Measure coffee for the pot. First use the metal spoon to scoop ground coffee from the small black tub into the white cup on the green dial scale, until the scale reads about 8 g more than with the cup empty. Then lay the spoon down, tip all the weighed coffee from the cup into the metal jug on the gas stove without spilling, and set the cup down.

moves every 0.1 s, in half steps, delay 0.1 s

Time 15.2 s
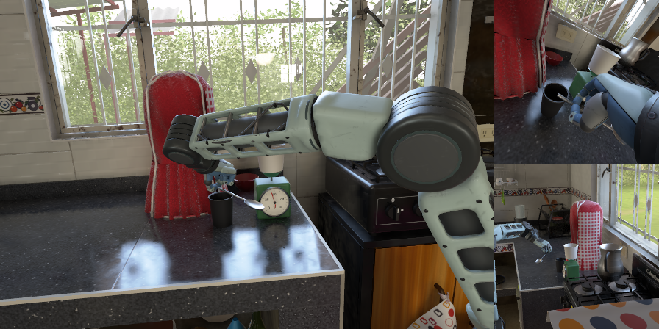C515 R475565444484593532558482579000t514533590i516544592m505537553r491536547l481535543e561522355

R440474541501462504500
R432474544500462503500
R427474547500464503500
R427474547501466504500
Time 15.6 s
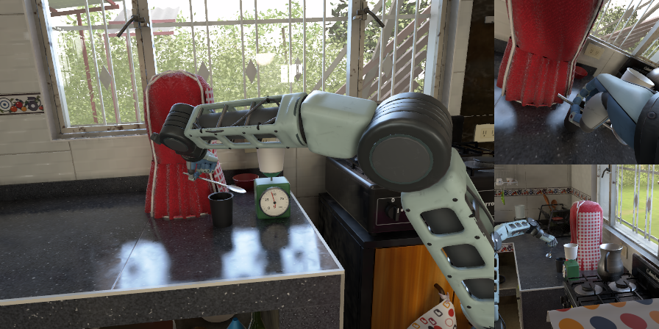C515 R460559454474593526534483592000t514533590i516544592m505537553r491536547l481535543e555525363

R431476543501468504500
R440480538500472503500
R457486527500482503500t506523482i506477477
R475490517500488503500
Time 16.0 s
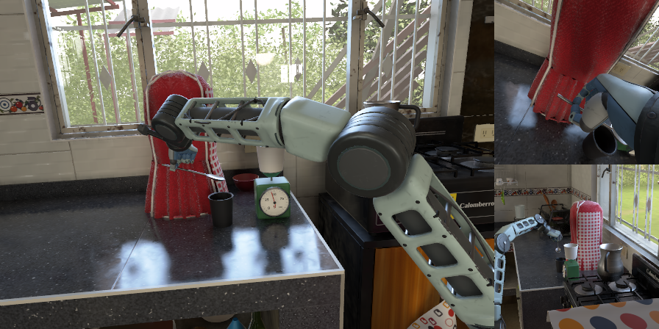C515 R446555462468592521516484597000t514533590i516544592m505537553r491536547l481535543e549530372

R488494508
hold
hold
R503496497
hold
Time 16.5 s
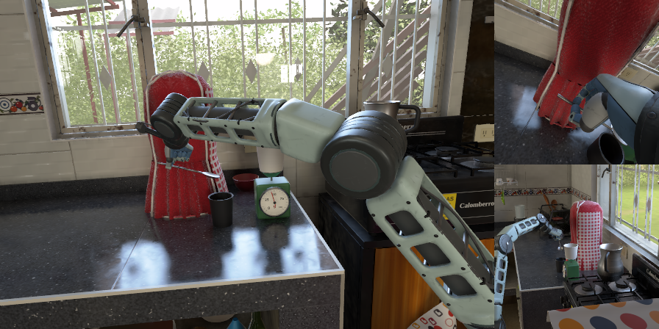C515 R445555463467592520513484598000t514533590i516544592m505537553r491536547l481535543e548531373

hold
R503496497
R502496496
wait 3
R509494498500500506500
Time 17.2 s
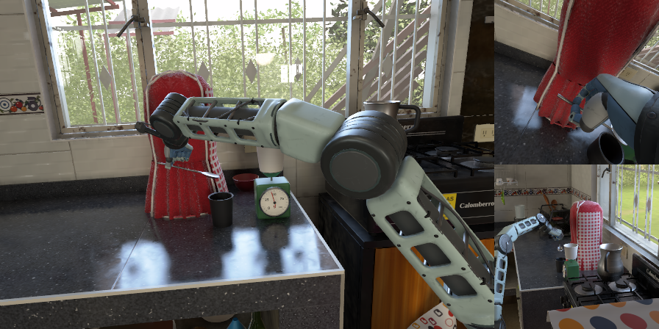C515 R444555462467592520513484598000t514533590i516544592m505537553r491536547l481535543e548531373

R513490496499498514500
R517484495500498524500
R522484494500498533500
R527482494501496537500
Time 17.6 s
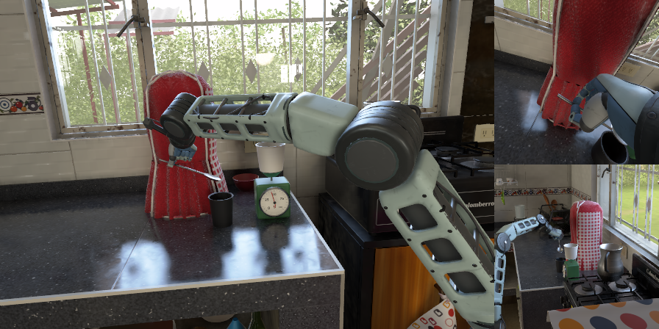C515 R447553462451585519515486598000t514533590i516544592m505537553r491536547l481535543e556525370

R527482494501496537500
R526484493501496537500
R526482493499496538500
R526482496499498538500
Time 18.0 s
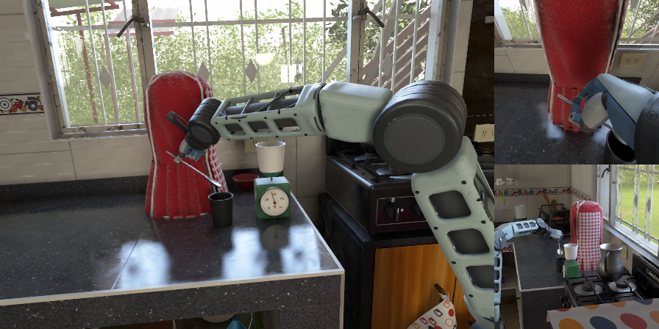C515 R452549461429568517515490598000t514533590i516544592m505537553r491536547l481535543e568518366

R526484496498498537500t507523482i507477476
R529488496499496535500
R531492499501498537500
R534504499498500537500
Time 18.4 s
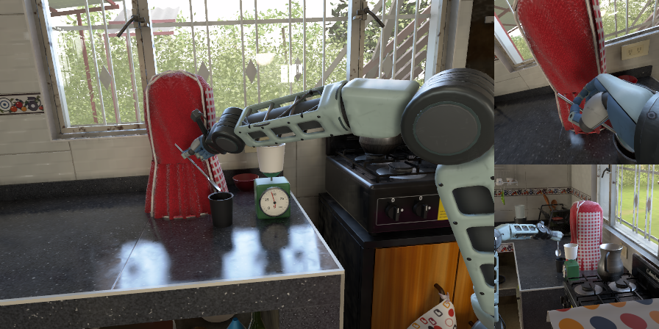C515 R457546460412546516515495599000t515533590i516544592m505537553r491536547l481535543e574516359

R541514501496500538500
R545518502496500538500
R542518502498500534500e462524443
R535524503497500527500e460526458
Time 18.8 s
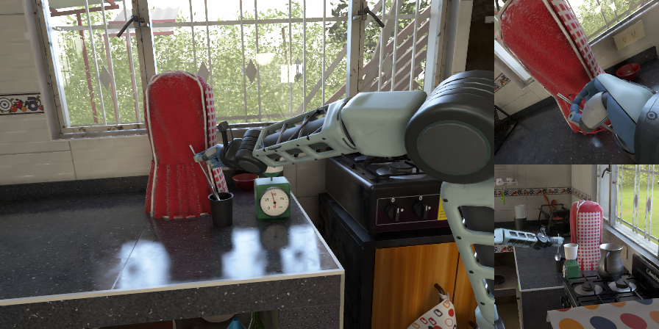C515 R465550461403521514515502599000t515533590i516544592m505537553r491536547l481535543e568519347

R525534501497500521500e459526469
R518540502499502514500e460524479
R511542501500502508500e464522487
R503538500500500500500e475516496
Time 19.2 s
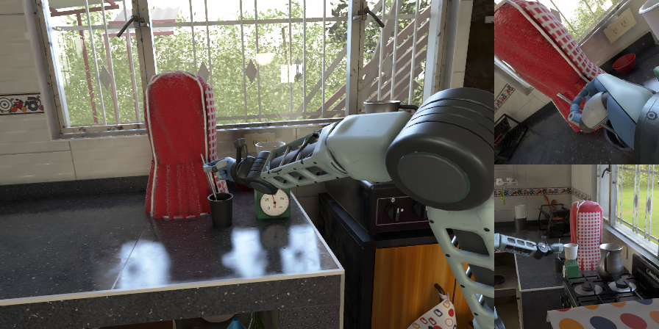C515 R469558461401509514515505599000t515533590i516544592m505537553r491536547l481535543e560524341

R497530500501500489500e487508501
R493520498503500479500
R488512495503500473500
R487508498503500470500
